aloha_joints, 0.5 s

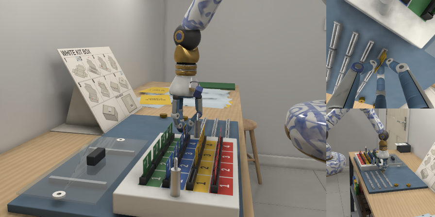R joints -11 40 -22 111 27 34 -29, 492 -47 56, 1 1 -100, 100 1 1, 2, tips 0 -10 147, 8 5 148, -7 5 148. Torso joints 521. Base. Camera 360 818 298, 21 -95 -21, -97 -22 2
[-0.197, 0.696, -0.386, 1.941, 0.468, 0.589, -0.508, 0.02, 0.000, -0.010, 0.147, 0.008, 0.005, 0.148, -0.007, 0.005, 0.148, 0.521, 0.000, 0.000, 0.000]

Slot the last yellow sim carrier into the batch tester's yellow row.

[-0.319, 0.551, -0.461, 1.960, 0.380, 0.709, -0.380, 0.00, 0.000, 0.002, 0.140, -0.006, -0.004, 0.138, 0.007, -0.004, 0.137, 0.521, 0.000, 0.000, 0.000]
